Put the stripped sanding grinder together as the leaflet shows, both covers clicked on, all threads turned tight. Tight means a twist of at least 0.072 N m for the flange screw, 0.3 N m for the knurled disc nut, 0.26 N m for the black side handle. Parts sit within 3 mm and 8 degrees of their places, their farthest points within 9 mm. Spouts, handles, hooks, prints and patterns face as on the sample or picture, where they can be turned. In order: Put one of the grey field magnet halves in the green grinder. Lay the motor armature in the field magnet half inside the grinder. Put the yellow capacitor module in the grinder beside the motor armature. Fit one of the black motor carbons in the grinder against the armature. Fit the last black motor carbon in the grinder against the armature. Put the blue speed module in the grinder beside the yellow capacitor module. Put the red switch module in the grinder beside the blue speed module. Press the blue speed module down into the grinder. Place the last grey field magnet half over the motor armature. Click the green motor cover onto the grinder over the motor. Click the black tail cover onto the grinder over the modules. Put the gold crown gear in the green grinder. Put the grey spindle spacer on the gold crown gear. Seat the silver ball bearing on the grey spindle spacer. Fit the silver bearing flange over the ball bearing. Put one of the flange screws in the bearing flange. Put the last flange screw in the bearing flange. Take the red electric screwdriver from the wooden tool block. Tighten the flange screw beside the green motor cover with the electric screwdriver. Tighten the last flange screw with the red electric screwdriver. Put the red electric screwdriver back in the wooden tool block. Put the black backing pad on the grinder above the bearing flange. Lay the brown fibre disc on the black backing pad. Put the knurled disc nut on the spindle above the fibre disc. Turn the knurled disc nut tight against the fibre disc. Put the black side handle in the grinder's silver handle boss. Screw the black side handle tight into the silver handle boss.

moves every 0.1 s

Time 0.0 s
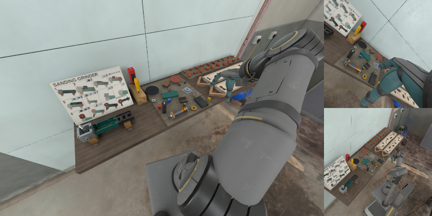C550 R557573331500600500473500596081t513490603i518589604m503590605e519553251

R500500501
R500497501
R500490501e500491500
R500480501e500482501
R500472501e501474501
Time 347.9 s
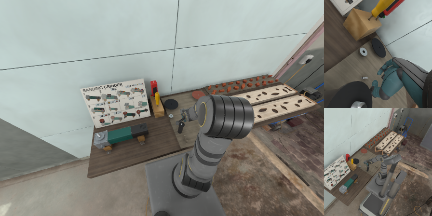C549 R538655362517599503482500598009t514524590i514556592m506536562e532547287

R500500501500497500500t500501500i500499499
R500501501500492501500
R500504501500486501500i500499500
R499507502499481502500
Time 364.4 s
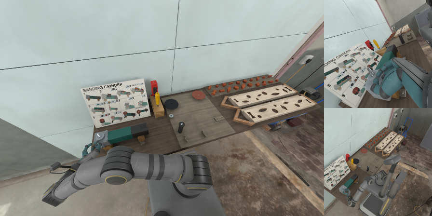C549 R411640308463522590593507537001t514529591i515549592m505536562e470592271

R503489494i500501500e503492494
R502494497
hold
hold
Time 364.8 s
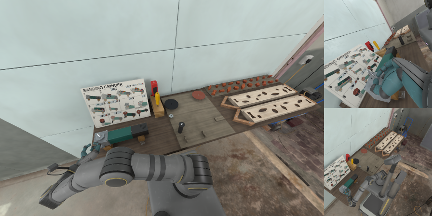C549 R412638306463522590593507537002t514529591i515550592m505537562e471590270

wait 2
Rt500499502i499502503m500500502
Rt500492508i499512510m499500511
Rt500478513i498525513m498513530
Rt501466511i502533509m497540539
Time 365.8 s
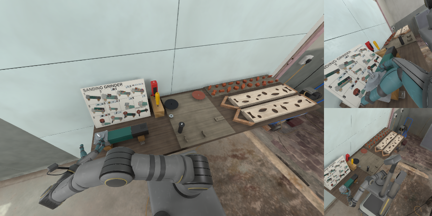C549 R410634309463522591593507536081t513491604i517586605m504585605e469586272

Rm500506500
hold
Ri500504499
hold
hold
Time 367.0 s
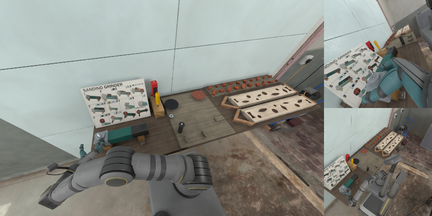C549 R411637306461523589592507539073t513498605i518583606m503584605e472588270

R503476503491483495500t500512500i500493499m500488500
R503477504490480494500t500510500i500493499m500488500
R503480504489478493500t500513500i500489500m500488500
R502484504489477492500t500514500i500488500m500488500
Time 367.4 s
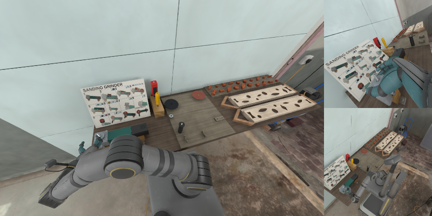C549 R410627309447534578584506554045t513512605i518571605m503569605e477571275

R502487504490477491500t500511500i500488500m500488500
R502489504490476490500t500503500i500488500m500489500
R502491504491476489500t500503500i500495500m500495500
R502492505491476489500t500500499i500497500
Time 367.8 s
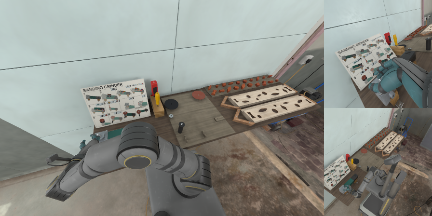C549 R409624310434547559568505573023t513521605i518557606m503556605e487561278

R501494505492477489500t500504499i500499499m500500499
R501495505493477488500t500501500i500497500m500498500
R501496505493477488500t500501500i500498500m500499500
R500496505494476487500
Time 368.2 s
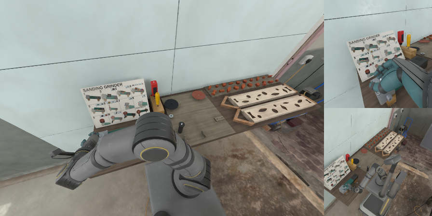C549 R409623310429559538550504587019t513523604i518555605m504556605e496554280

R500497505495476487500m500499500
R500498505496476487500t500502500i500498500
R500499505496477487500
R500499504497477487500t499500500i500501500
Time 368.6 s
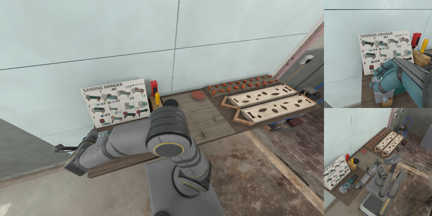C549 R409623311431571517527504596017t513525604i518554605m504555605e504551281

R499499504498477487500t500499500i500501500
R499500504499476486500
R498501504500476486500
R498502504501476486500
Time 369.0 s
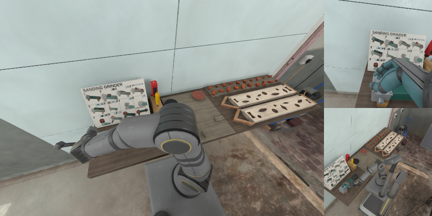C549 R409623311440580500504503600018t513524604i518555605m504555605e507549282

R498502504501476487500
R498502504502476487500
R498503504503476487500
R498503504504476487500
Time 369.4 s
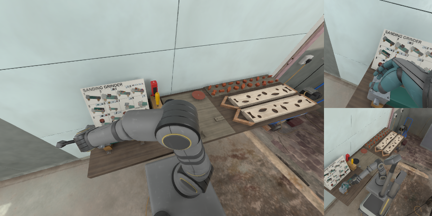C549 R408624312454588488479503598018t513524604i518555605m504555605e508550284

R498504503505476487500
R498504502506476487500
R498505502506476488500
R498506502507476488500
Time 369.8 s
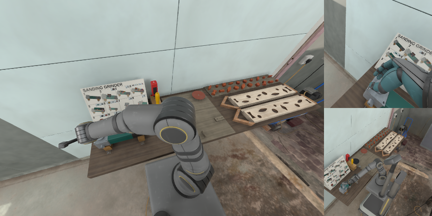C549 R408626312470594484456502590018t513524604i518555605m504555605e507551288

R498506502508476489500
R499507502509476489500
R499507502509476490500
R499509501509477491500
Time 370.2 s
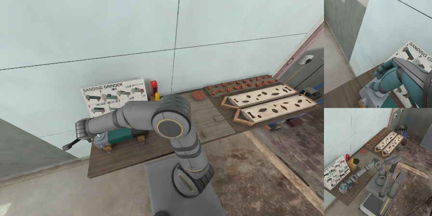C549 R408628312485598486435501576018t513524604i518555605m504555605e506553292

R499510501510477491500
R499511500510478492500
R499513500510480493500e494506506
R499513500508483495500e494505504
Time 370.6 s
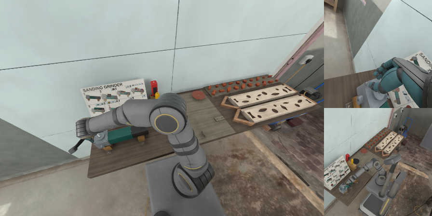C549 R407632313497600494420501559018t513524604i518555605m504555605e504555296

R500511500506487497500
R501508500504492498500
R501504501
hold
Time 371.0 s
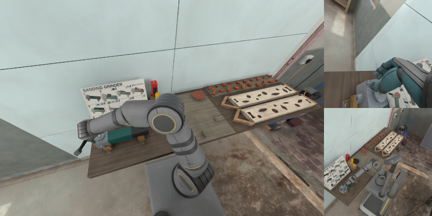C549 R409639310500600500413500549018t513524604i518555605m504555605e505559294

hold
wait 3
R502498501500503500500
R502496501500507500500
R503493501500512500500
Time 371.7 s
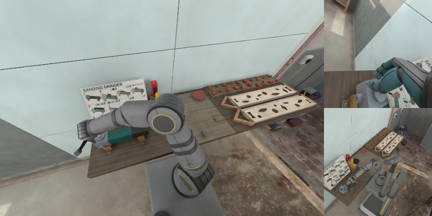C549 R409638310500600500414500551018t513524604i518555605m504555605e505559294

R503491501500517500500
R505490502500520500500
R505489502500522500500
R505488502500523500500
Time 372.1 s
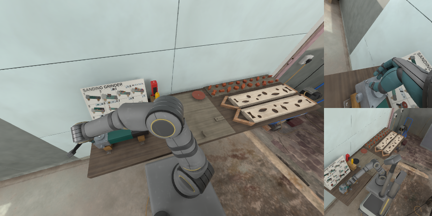C549 R410636310500600500425500566018t513524604i518555605m504555605e504558291

R505488502500523500500
R505489502500522500500
R505490502500520500500
R504492502500516500500
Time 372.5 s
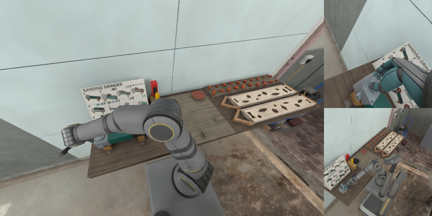C549 R411633311500600500442500582018t513524604i518555605m504555605e502558288

R503493502500513500500
hold
hold
hold
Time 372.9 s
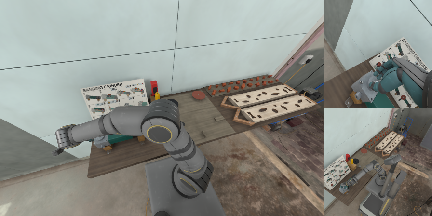C549 R412631311500600500452500588018t513524604i518555605m504555605e501559288

hold
hold
R500492506500501500500
R499484513t500497500i500503500m500503500
R498479531500503500500t500491500i500509500m500509500
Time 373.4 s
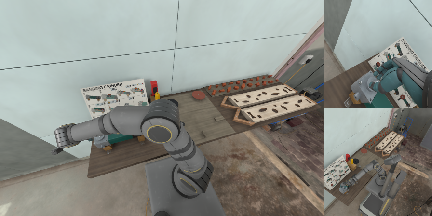C549 R412630312500600500452500588019t513523604i518555605m504555605e501559288

R500478549500504500500t500486500i500514500m500514500
R506479564500504500500t500483500i500517500m500517500
R514481571500504500500t500486500i500513500m500513500
R522481572500503501500m500508500
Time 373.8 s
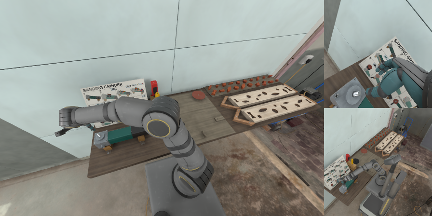C549 R412623328501600500456501590053t513507605i518572606m503572605e502560292

R529481571500503501500
R535481569500503501500
R539481567500503500500
R543481565501503500500
